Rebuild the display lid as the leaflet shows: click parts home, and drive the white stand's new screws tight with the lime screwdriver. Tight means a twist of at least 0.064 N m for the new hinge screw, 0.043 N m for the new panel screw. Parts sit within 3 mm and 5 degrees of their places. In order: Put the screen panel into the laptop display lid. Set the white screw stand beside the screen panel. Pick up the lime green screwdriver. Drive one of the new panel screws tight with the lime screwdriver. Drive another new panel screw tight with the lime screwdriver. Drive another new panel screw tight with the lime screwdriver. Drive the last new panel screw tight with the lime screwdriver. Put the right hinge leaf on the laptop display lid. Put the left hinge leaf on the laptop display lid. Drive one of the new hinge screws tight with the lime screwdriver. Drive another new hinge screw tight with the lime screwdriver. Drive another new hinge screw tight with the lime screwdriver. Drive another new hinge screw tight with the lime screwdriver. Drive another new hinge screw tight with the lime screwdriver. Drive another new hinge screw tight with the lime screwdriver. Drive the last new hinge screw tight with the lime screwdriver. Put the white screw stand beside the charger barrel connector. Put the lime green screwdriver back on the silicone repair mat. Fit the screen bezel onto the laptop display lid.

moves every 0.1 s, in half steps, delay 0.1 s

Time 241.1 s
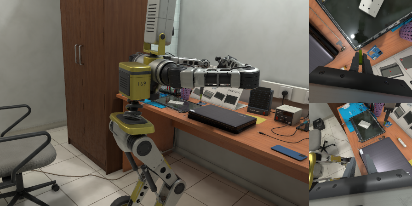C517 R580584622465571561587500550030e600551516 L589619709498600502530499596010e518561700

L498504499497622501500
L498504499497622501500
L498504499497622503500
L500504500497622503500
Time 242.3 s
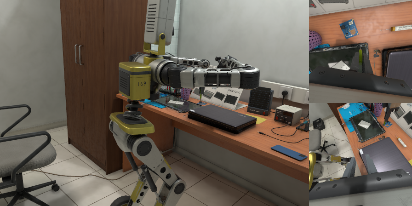C517 R580584622465571561587500550030e600551516 L589619709499600502529502404010e518561700

hold
hold
L498498499
L498494499500492500500
L500494500500450500500
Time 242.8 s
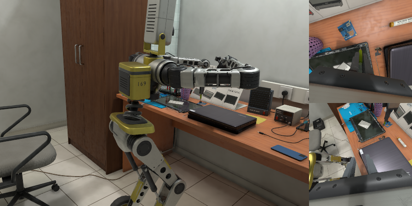C517 R580584622465571561587500550030e600551516 L589619709498600502527502404010e518560700

L502496501501404498500
L502498501503384497500e500494500
L500500500503380497500
L500500500503380499500
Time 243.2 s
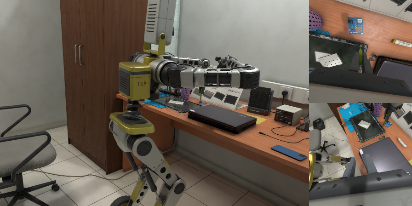C517 R580584622465571561587500550030e600550516 L589618709498600502582503443010e518560700

L500502500501380498500
L500500500503380497500
L500500500503380497500
L500500500503380499500
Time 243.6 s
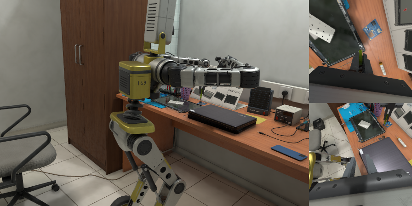C517 R580584622465571561587500550030e600550516 L589618709498600502596501529010e518560700

L499500502503378499500
L499500502503378497500
L500500500503380497500
L500500500503380499500e503494499
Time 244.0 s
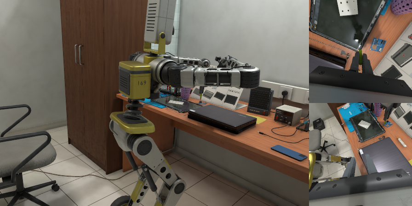C517 R580584622465571561587500550030e600550516 L589618709498600502537499593010e518560700

L500500500501380498500
L500498500503380497500
L500498500503380497500
L500500500503378499500
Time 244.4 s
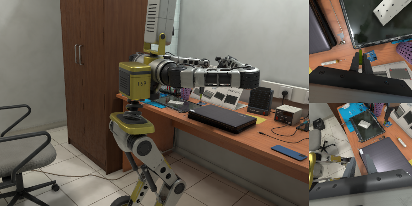C517 R580584622465571561587500550030e600551516 L589618709498600502450497587010e518560700

L500502500503378499500
L500500500503380499500
L498500499503380497500
L498500499503380497500
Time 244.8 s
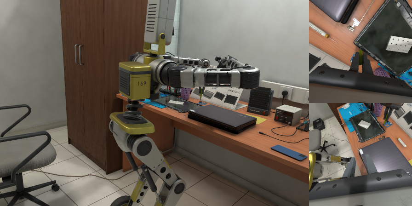C517 R580584622465571561587500550030e600551516 L589618709498600502401498515010e518560700

L500500500501380498500
L501498498501380498500
L501500498503378499500
L500500500503378499500
